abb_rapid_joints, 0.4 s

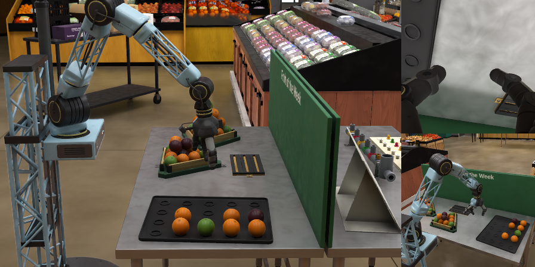R joints 48 27 27 111 -14 40 -113, 625 -263 131, 10 2 -100, -16 99 0, 67, tips 0 -46 176, 30 124 157, 0 44 178, -30 124 157. Torso joints 486. Base. Camera 487 -2325 845, 5 96 -28, 100 -5 -1
MoveAbsJ [48.4,27.5,27.3,111.1,-13.9,40.3,-113.0], vmax, fine, tool0;
g_MoveTo 67.4;
Set_thumb [0.0,-46.4,175.8];
Set_index [30.3,124.5,156.8];
Set_middle [0.0,44.4,178.4];
Set_ring [-30.3,124.4,157.1];
Set_torso [485.7];
Set_base [0.0,0.0,0.0];

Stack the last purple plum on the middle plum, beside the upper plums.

MoveAbsJ [47.8,33.7,21.3,100.4,-13.1,40.9,-104.4], vmax, fine, tool0;
g_MoveTo 68.1;
Set_thumb [0.0,-47.5,175.8];
Set_index [30.3,124.6,156.7];
Set_middle [0.0,44.7,178.4];
Set_ring [-30.3,124.9,157.4];
Set_base [-0.1,0.0,0.0];
